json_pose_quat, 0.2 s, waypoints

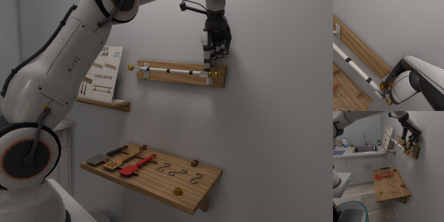R 752 39 463, 1 -1 -100, 92 39 0, 10, tips 21 42 177, 23 83 179, 9 63 99, -14 58 89, -31 58 80. Base. Camera -42 -453 448, 73 65 -20, 67 -74 7
{"arm": {"position": [0.752, 0.039, 0.463], "rotation": [0.005, 0.554, 0.832, -0.002], "gripper": 0.010, "thumb": [0.021, 0.042, 0.177], "index": [0.023, 0.083, 0.179], "middle": [0.009, 0.063, 0.099], "ring": [-0.014, 0.058, 0.089], "little": [-0.031, 0.058, 0.080]}, "base": [0.000, 0.000, 0.000]}

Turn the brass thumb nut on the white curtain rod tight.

{"arm": {"position": [0.752, 0.040, 0.463], "rotation": [0.004, 0.554, 0.832, -0.002], "gripper": 0.015, "thumb": [0.022, 0.038, 0.177], "index": [0.023, 0.089, 0.179], "middle": [0.009, 0.063, 0.098], "little": [-0.030, 0.058, 0.080]}}
